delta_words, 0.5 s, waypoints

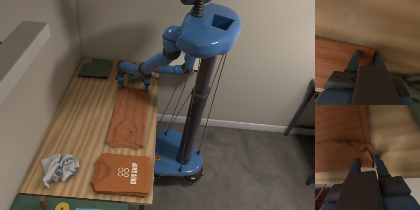R 47 1462 1850, 0 100 -7, 3 7 100, 46. L -177 1462 1856, 0 100 -7, 3 7 100, 45. Base. Camera 1479, 7 66 75, 100 -10 0

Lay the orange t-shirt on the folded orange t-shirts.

R right 1 down 5 tipaway 0 close 6 L down 5 tipaway 0 close 6 B500500500
